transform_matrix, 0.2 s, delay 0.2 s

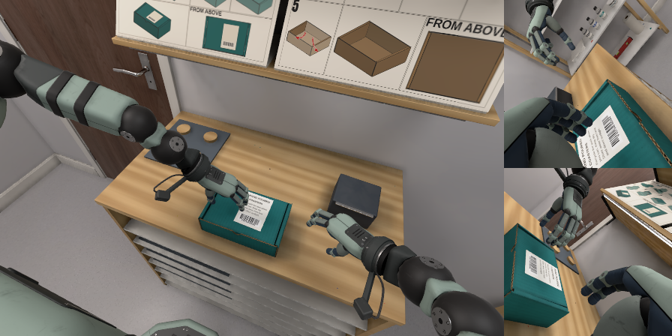R 423 -308 151, 24 35 -91, 52 75 42, 56, tips 13 5 105, 20 74 106, 5 74 106, -9 34 55. L 436 -75 124, 11 -7 -99, -14 99 -8, 63, tips 13 -2 105, 18 -78 106, 4 -77 106, -11 -77 102. Base. Camera 139 -248 645, 62 23 -75, 37 -93 2
right matrix: -0.823 0.516 0.238 0.423 0.568 0.746 0.347 -0.308 0.002 0.420 -0.907 0.151; gripper: 0.056; thumb: 0.013 0.005 0.105; index: 0.020 0.074 0.106; middle: 0.005 0.074 0.106; ring: -0.009 0.034 0.055
left matrix: -0.984 -0.143 0.107 0.436 -0.150 0.986 -0.066 -0.075 -0.096 -0.081 -0.992 0.124; gripper: 0.063; thumb: 0.013 -0.002 0.105; index: 0.018 -0.078 0.106; middle: 0.004 -0.077 0.106; ring: -0.011 -0.077 0.102
base: 0.000 0.000 0.000

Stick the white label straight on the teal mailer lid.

right matrix: -0.823 0.517 0.237 0.424 0.568 0.746 0.347 -0.308 0.003 0.420 -0.907 0.151; gripper: 0.081; thumb: 0.012 -0.011 0.103; index: 0.020 0.089 0.104; middle: 0.005 0.088 0.105
left matrix: -0.942 -0.320 0.104 0.425 -0.333 0.930 -0.157 0.014 -0.047 -0.183 -0.982 0.140; gripper: 0.081; thumb: 0.013 0.011 0.104; index: 0.018 -0.089 0.105; middle: 0.004 -0.089 0.106; ring: -0.011 -0.090 0.103
